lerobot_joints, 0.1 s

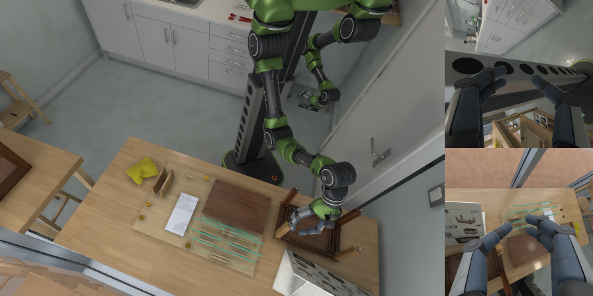R joints 1 37 93 -6 -97 116, 701 -336 1245, 12 -65 -75, -69 -60 41, 22, tips 0 -20 145, 12 19 147, -12 19 147. L joints -8 -52 136 0 -106 -150, -12 189 1022, -84 -21 -50, 42 33 -84, 41, tips 0 30 146, 12 -29 146, -12 -29 147. Torso joints 786. Base. Camera 787 -696 2038, -50 24 -83, 34 94 6
{"right_j1.pos": 1.4, "right_j2.pos": 37.3, "right_j3.pos": 92.5, "right_j4.pos": -5.6, "right_j5.pos": -97.3, "right_j6.pos": 116.3, "right_grip.pos": 17, "right_thumb_x.pos": 0.0, "right_thumb_y.pos": -19.7, "right_thumb_z.pos": 145.5, "right_index_x.pos": 11.5, "right_index_y.pos": 19.1, "right_index_z.pos": 146.7, "right_middle_x.pos": -11.5, "right_middle_y.pos": 18.9, "right_middle_z.pos": 146.9, "left_j1.pos": -8.3, "left_j2.pos": -51.9, "left_j3.pos": 136.0, "left_j4.pos": 0.1, "left_j5.pos": -106.0, "left_j6.pos": -149.7, "left_grip.pos": 33, "left_thumb_x.pos": 0.0, "left_thumb_y.pos": 29.9, "left_thumb_z.pos": 145.7, "left_index_x.pos": 11.5, "left_index_y.pos": -28.5, "left_index_z.pos": 146.2, "left_middle_x.pos": -11.5, "left_middle_y.pos": -28.7, "left_middle_z.pos": 146.6, "t1.pos": 785.7, "forward.pos": 0.0, "left.pos": 0.0, "turn_left.pos": 0.0}

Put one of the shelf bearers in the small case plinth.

{"right_j1.pos": 7.8, "right_j2.pos": 35.0, "right_j3.pos": 91.5, "right_j4.pos": -0.9, "right_j5.pos": -101.2, "right_j6.pos": 110.2, "right_grip.pos": 17, "right_thumb_x.pos": 0.0, "right_thumb_y.pos": -20.4, "right_thumb_z.pos": 145.5, "right_index_x.pos": 11.5, "right_index_y.pos": 19.5, "right_index_z.pos": 147.1, "right_middle_x.pos": -11.5, "right_middle_y.pos": 19.7, "right_middle_z.pos": 147.0, "left_j1.pos": -8.6, "left_j2.pos": -51.9, "left_j3.pos": 136.0, "left_j4.pos": 0.2, "left_j5.pos": -106.0, "left_j6.pos": -149.3, "left_grip.pos": 32, "left_thumb_x.pos": 0.0, "left_thumb_y.pos": 29.7, "left_thumb_z.pos": 145.7, "left_index_x.pos": 11.5, "left_index_y.pos": -28.6, "left_index_z.pos": 146.1, "left_middle_x.pos": -11.5, "left_middle_y.pos": -28.4, "left_middle_z.pos": 146.5, "t1.pos": 785.7, "forward.pos": 0.1, "left.pos": 0.0, "turn_left.pos": 0.0}
